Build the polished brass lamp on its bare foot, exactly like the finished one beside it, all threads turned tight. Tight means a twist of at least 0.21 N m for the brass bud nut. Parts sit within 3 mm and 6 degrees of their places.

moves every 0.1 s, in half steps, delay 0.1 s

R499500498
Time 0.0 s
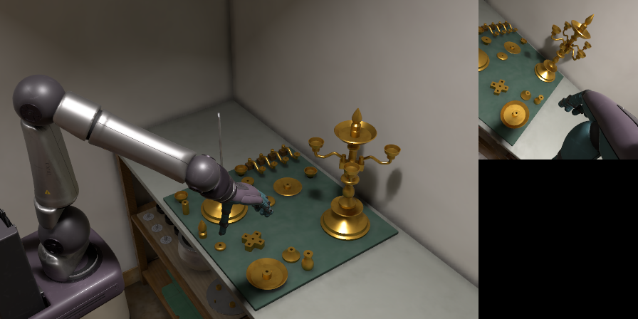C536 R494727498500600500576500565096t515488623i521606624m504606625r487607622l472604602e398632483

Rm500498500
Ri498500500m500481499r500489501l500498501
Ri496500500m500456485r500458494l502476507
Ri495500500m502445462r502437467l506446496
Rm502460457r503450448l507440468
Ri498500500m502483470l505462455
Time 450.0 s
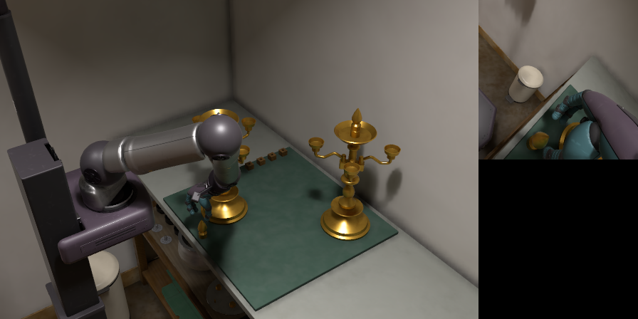C536 R460790574500600500426500568042t515518624i524575626m507575626r490541566l479539560e483670502

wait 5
R498500501
hold
hold
R498514501
R498530501499500498500
R500546500
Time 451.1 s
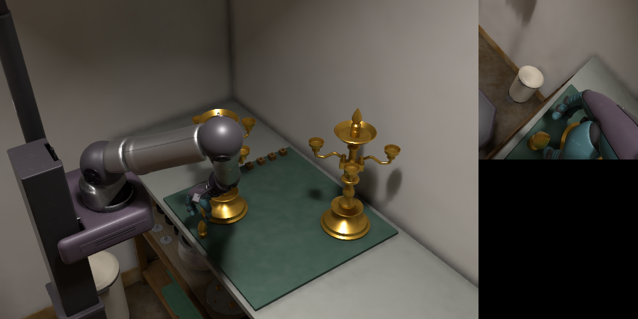C536 R460791574499600500426500568042t515518624i524575626m507575626r490541566l479539560e484671503

R500554500
R500558500
R497558499
R498554501
R499548498
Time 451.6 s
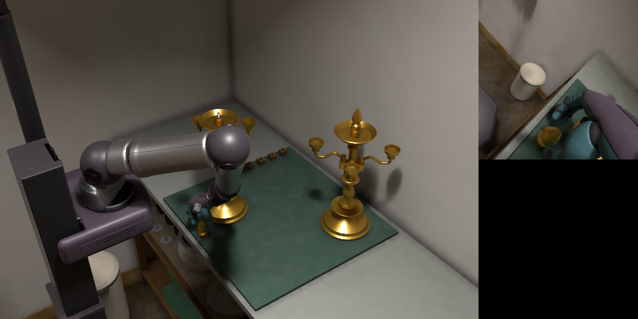C536 R460801575500600500426500567042t515518624i524575626m507575626r490541566l479539560e488679505

R499540498
R497532499
R497520499
R498510501
hold
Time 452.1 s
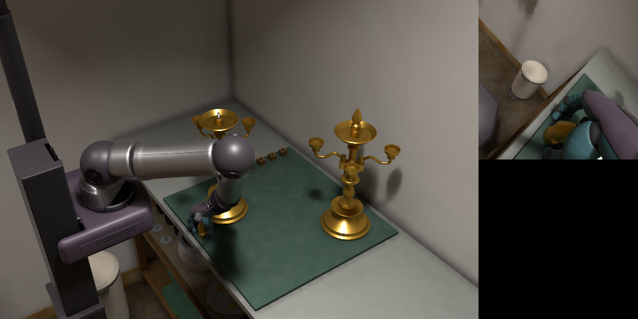C536 R460809574500600500426500568042t515518624i524575626m507575626r490541566l479539560e490687507

hold
hold
Rt500505500i500494500m500494500
R499500496
Ri500494500m500494500
Rt500504500i500493500m500494500
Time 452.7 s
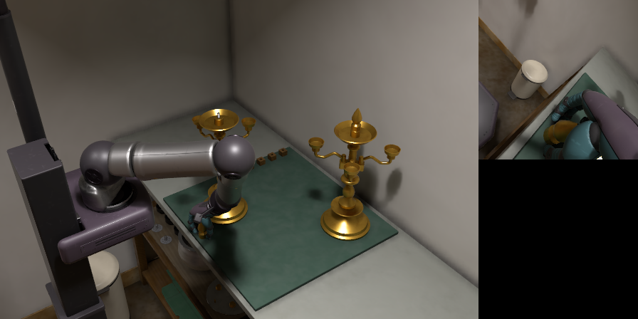C536 R460810574500600500426500568035t515521624i524571626m507571626r490541566l479539560e490687507

Ri500494500m500494500
Rt500504500i499493500m500494500
Rt500504500i499493500m500494500
Rt500501500i500493499m500494499
Rt500504499i500497498m500498498l500500499
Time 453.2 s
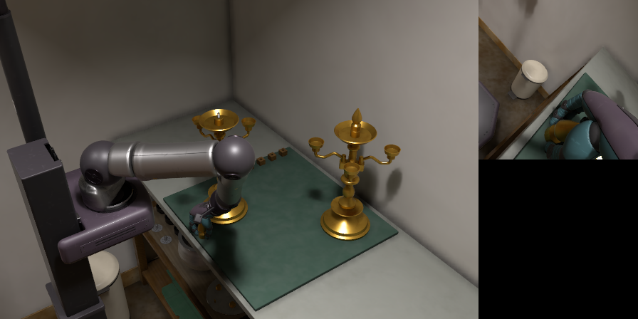C536 R460810574500600500426500567022t515525624i524563626m507563626r490541566l479539560e490687507

Rt501510498i499496498m499497498r500500498l501501498
Rt501516496i499496498m499496498r500500497l501500497
Rt501514496i499495498r500500497l501500497
Rt501514497i499493498m500494498r500500497l501500497
Rt501513497i498492498r500500497
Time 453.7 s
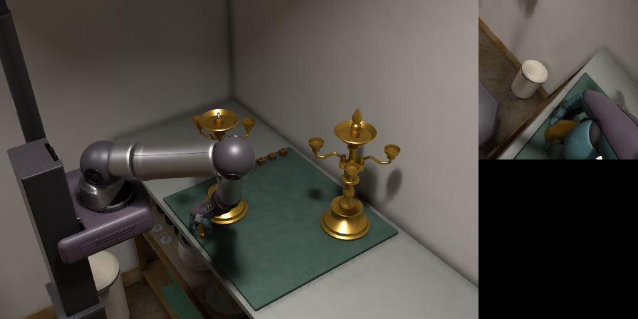C536 R461810574500600500426500568020t515527624i524562625m506562625r490541563l479539557e490687507

R498496501r500500497l500500498
R498494501t501511497i499493498m500495498r500500497l500500498
R498488501t500509498i499494498m500496498l500500498
R497474499r500501497l500501498
R499458498
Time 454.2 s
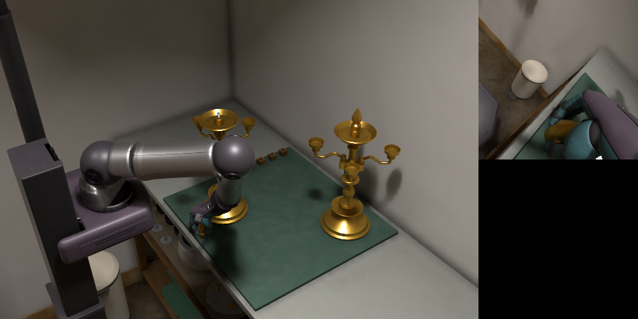C536 R461809574500600500426500567020t515526624i524562626m506562625r490540559l479539553e490687507

R504434494500498500500t501510498m500496499l500501499
R510408492500496500500
R518382485500492500500t501512497m500495498r499501499l500501499e455402469
R527364480500488500500t501513497i499493498m500494498e442392463
R532352476500486500500t502514497r500501499l500501499e431390461
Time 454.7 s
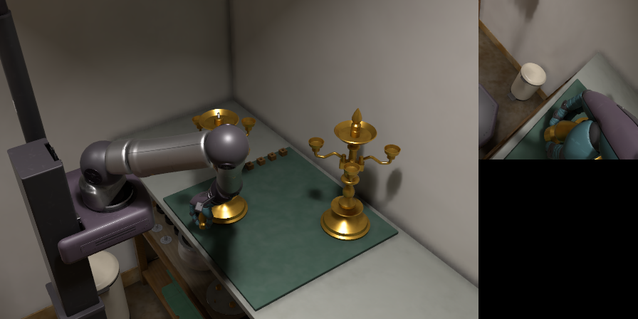C536 R462796573500600500425500566021t515526624i524561625m507562626r490542557l478541552e486675503

R533348473500484500500r500501499e425396461
R532344476500484500500m499494497e420402465
R529342481500484500500i499492498e418408474
R526340489500484500500e418414485
R520338495498482501500
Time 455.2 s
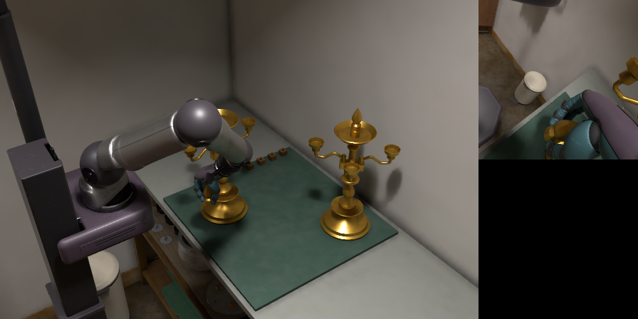C536 R469766569501600500419500558020t516527624i524562626m506562625r490543556l478542551e471654495

R511338507499480503500
R505340520499478503500
R501346540501474502500
R505354562500468500500
R507366587500460500500
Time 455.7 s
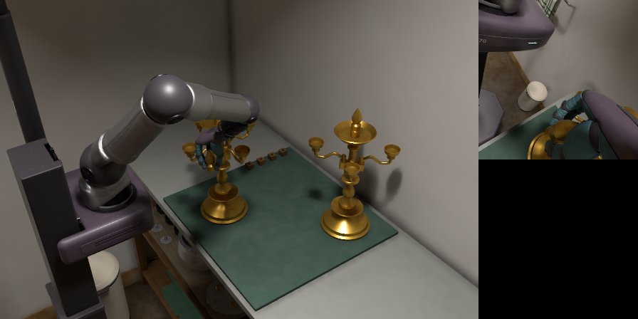C536 R472735571500600500411500547020t516526624i524561626m506561625r490543556l478542551e457640496

R513380603500454500500
R514394618500450500500
R517410619500450500500
R514426612498456501500
R513444597498462501500
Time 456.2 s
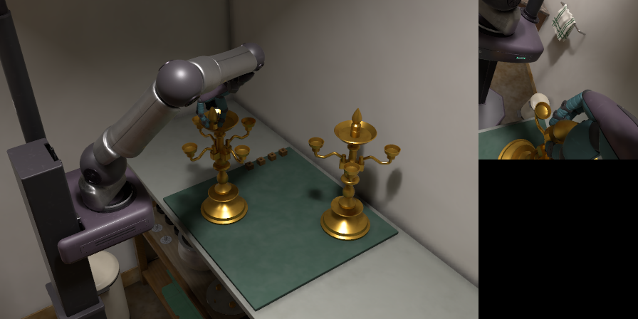C536 R474712590500600500402500518020t516526624i524561626m506561625r490543556l478542551e464640512

R508468576500470500500
R507494557500476500500
R504516535
R502528518500492500500
R500524506
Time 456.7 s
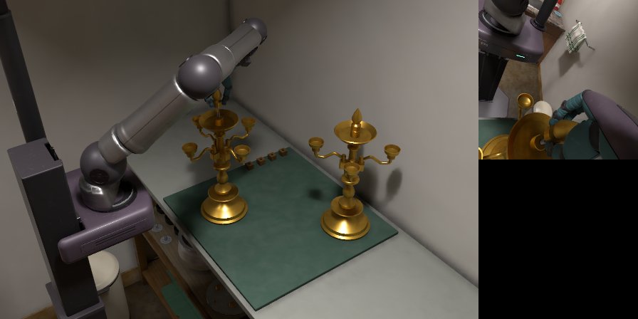C536 R477706606500600500400500497020t516526624i524561626m506561625r490543556l478542551e473646529

R498514501
hold
Rt500513496i498492497m500495498
hold
hold
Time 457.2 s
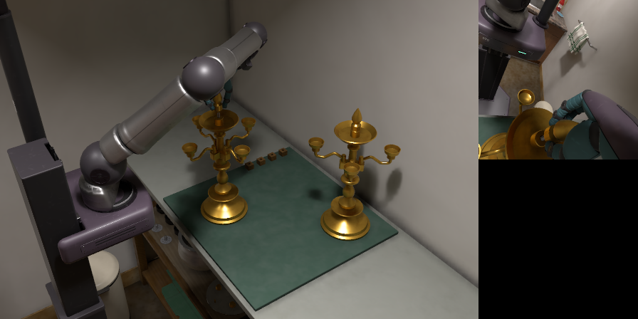C536 R477709607500600500400500496020t515526624i524561626m506561625r490543556l478542551e474648530

hold
R499498496
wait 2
R498506494499500498500
R499514492
R499518492
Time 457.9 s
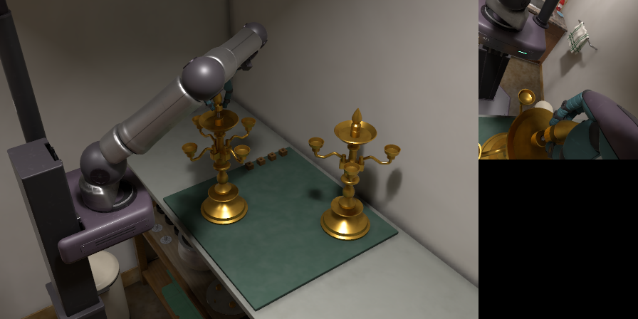C536 R477710607500600500400500496020t515526624i524561625m506561625r490543556l478542551e474648530

R498518494
R499516498
R497514499
hold
Rt502514497m500495499
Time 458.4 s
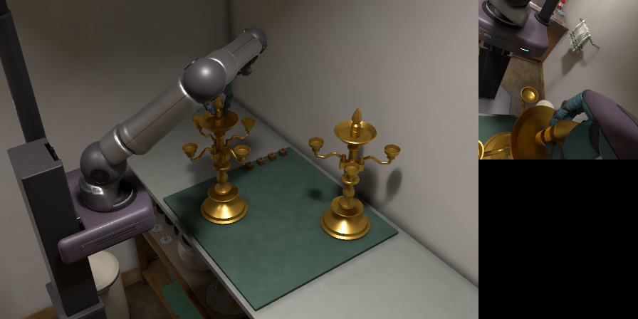C536 R477714606500600499400500496020t514526624i524561625m506561625r490543556l478542551e475649530

R499500496
hold
hold
R499500496
R499504496
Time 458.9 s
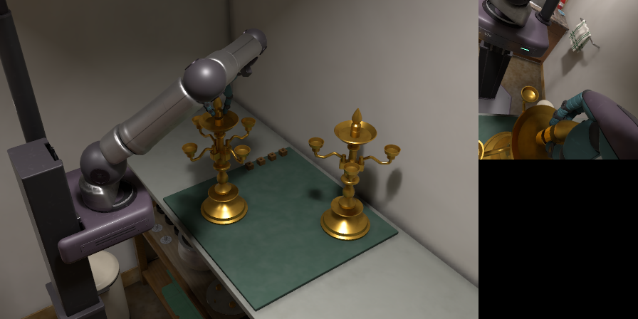C536 R477714606500600499400500496020t514526624i524561625m506562626r490543556l478542551e475649530

R499506496
R499506498
R499504498500508500500
R499502498500518500500
R499500498502540499500
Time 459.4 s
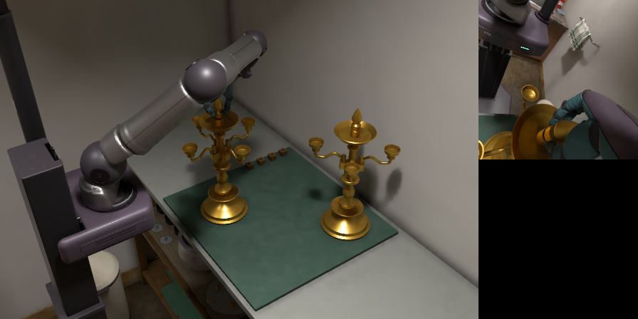C536 R477716606500600499400500498020t514526624i524561625m506562626r490543556l478542551e475649530

R499500498502564499500
R499500498502596499500t504514497m500495498
R500500500500620500500
R502500499500636500500
R502500499500642500500
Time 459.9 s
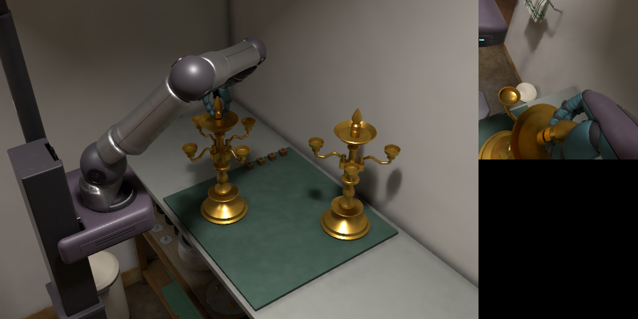C536 R477716607500600499418501557020t515526624i524561625m506562626r490543556l478542551e465640518

R502500499502646499500
R504500499502646499500
R504500499502648499500
R505500496502644499500
R505500496502626499500
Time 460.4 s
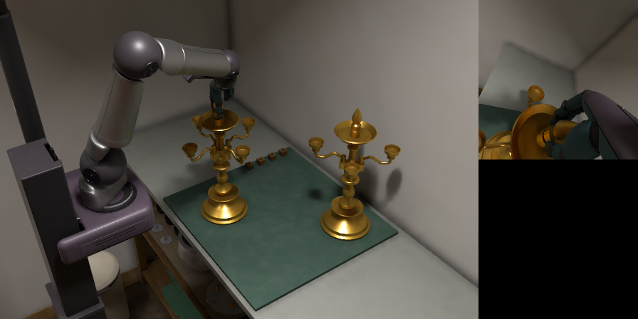C536 R478716607499600499493501600020t516526625i524561625m506561626r490543556l478542551e442625515

R504500494502606499500
R502500495502590499500
R502500495501580497500
R502500495501572497500t501514496
R501500496502568499500
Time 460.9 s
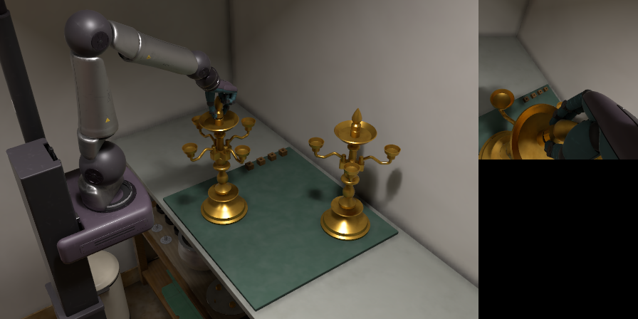C536 R478716607499600500558501581020t516526625i524562625m506561625r490543556l478542551e415618527

R502500495500564500500
R502500495500564500500
R502500495500570500500
R502500495499578498500
R504498494499586498500
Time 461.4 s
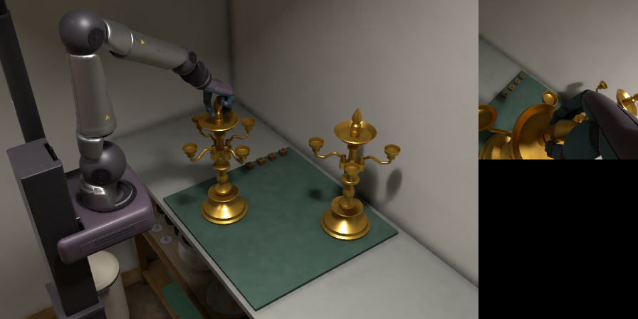C536 R478716606499600501588501548020t516527624i524562625m506562626r490543556l478542551e411617529

R504498494499598498500e554506534
R504500492499616498500
R502500493499632498500
R502500493499642498500
R501500491499646498500
